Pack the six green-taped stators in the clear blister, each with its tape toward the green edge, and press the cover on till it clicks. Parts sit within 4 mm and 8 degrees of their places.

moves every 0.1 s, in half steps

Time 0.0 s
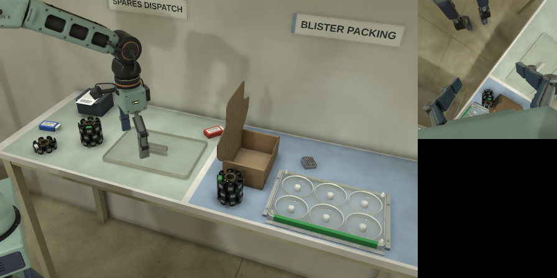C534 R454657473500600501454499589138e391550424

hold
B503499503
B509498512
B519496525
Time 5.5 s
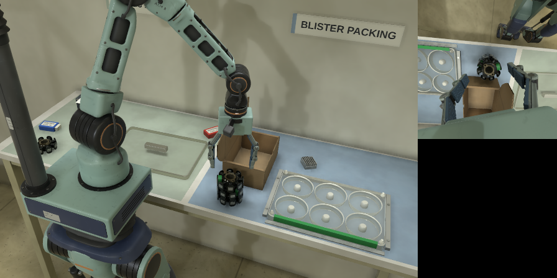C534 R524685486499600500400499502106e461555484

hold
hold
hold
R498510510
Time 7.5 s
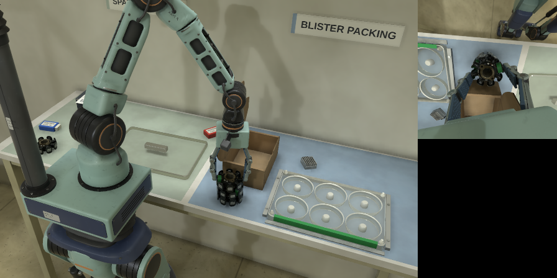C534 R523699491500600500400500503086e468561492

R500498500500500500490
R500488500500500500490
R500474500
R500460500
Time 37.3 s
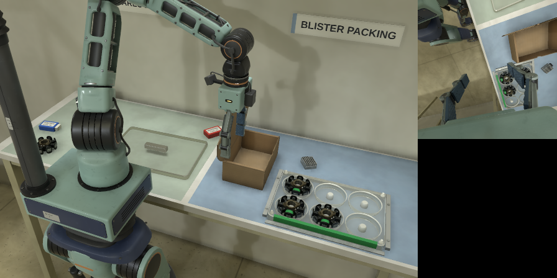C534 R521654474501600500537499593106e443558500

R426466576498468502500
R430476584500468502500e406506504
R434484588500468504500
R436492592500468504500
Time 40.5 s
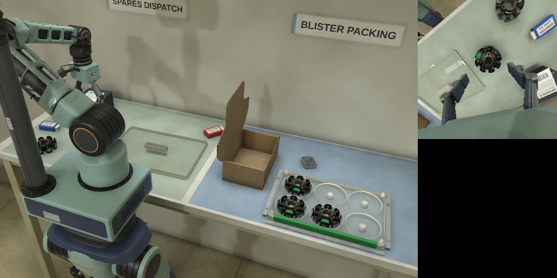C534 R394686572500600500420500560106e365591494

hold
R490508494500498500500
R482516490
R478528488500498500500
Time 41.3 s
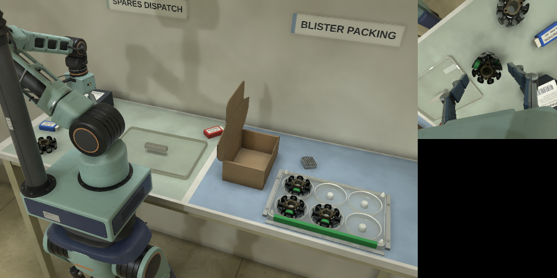C534 R389696570500600500419500558106e363594493

R500524500
R500514500
hold
hold
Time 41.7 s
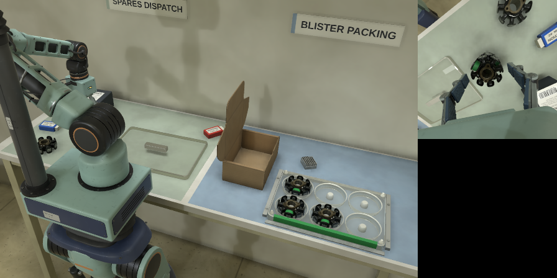C534 R389699570500600500419500558106e362596494

R500500500500500500460
R500500500500500500460
R500500500500500500460
R500500500500500500460
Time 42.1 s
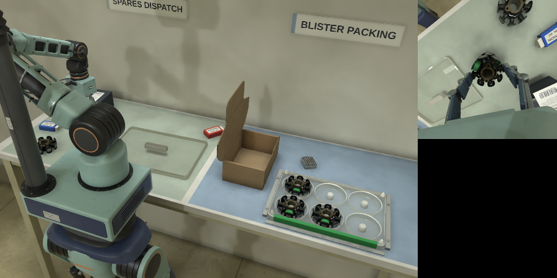C534 R389699570500600500419500558086e362596494

R500500500500500500460
R500500500500500500490
R500498500500500500490
R500488500500500500490
R500474502
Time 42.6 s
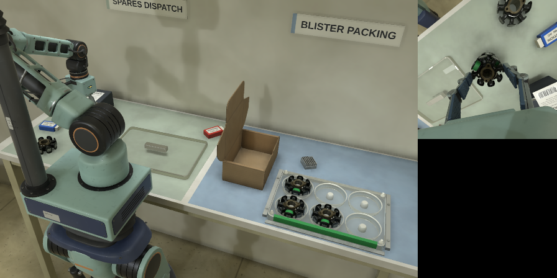C534 R389697570500600499419501558086e362595494

R500458502
R500452500
R498458498
R500470500e502492492
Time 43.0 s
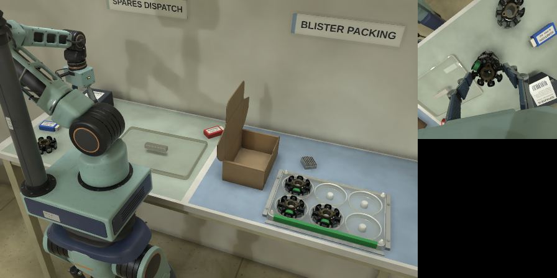C534 R389688570500600500419500558086e364591491

R500484500
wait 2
R500498500
hold
B500497500
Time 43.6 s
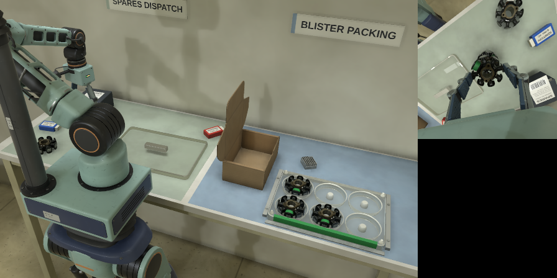C534 R389687570500600499419500558086e364591491

B500490500
B500483500
B500477500
B500473500
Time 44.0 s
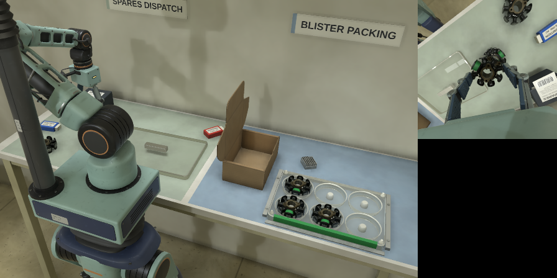C534 R395687568500600499419501558086e370591489

B500470500
B500467500
B500466500
B500466500
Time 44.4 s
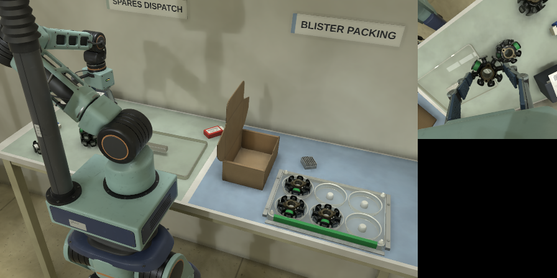C534 R410687562500600499419500558086e383591484

B500468500
B500472500
B500476500
B500482500
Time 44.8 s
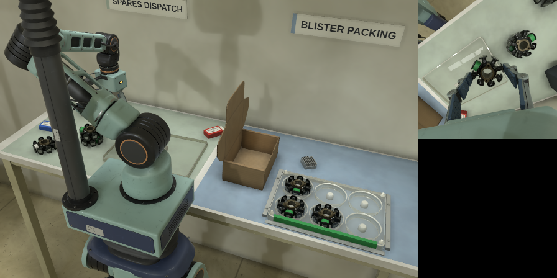C534 R421687558500600500419500558086e395591479

B500488500
hold
hold
hold
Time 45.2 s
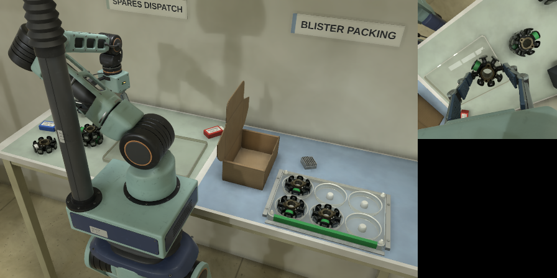C534 R422687557500600499419500558086e397591478

hold
hold
hold
R510486494
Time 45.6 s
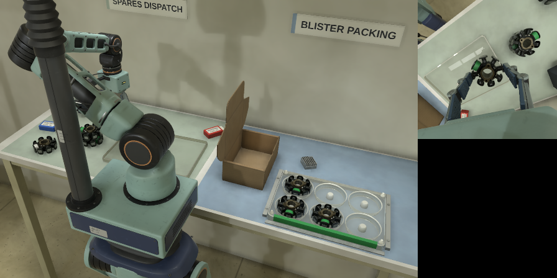C534 R423687557500600499419501558086e397591478

R522470488
R536454480
R548440472500502500500
R560430466e522458474
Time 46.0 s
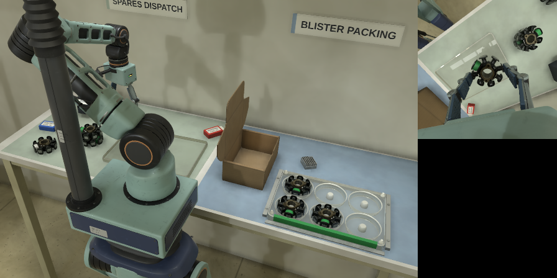C534 R431677552500600500419500559086e401584474

R568426462498504500500e524460474
R572424460498506498500e530458474
R574424460498506498500e532458474
R576428460498506500500e530462478
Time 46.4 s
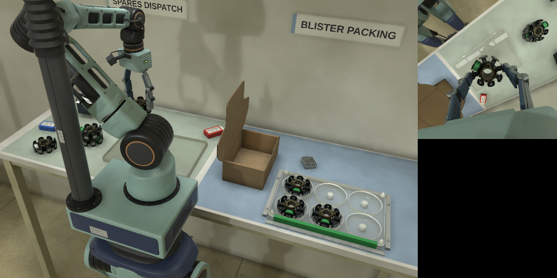C534 R447661544500600500421500562086e407574468

R578432458498508500500e530466480
R580436458500508498500e528470482
R582438456500508498500e528474486
R584442456498508500500
